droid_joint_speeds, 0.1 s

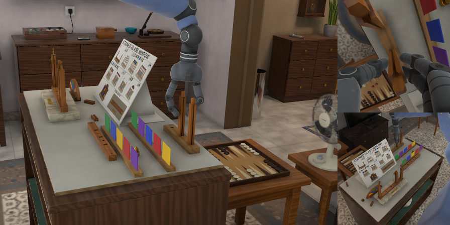R joints 110 36 -134 65 -71 29 -36, 923 -494 127, -7 0 -100, -89 45 6, 21, tips 0 -22 177, 15 21 179, -15 21 178. Torso joints 685. Base. Camera 349 -1748 610, 36 87 -34, 93 -37 4

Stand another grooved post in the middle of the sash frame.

[0.00, 0.00, 0.00, 0.00, 0.00, 0.00, 0.00, 0.93, 0.000, 0.030, 0.000, 0.000, -0.028, 0.000, 0.000, -0.032, 0.000, 0.000, 0.000, 0.000, 0.00]
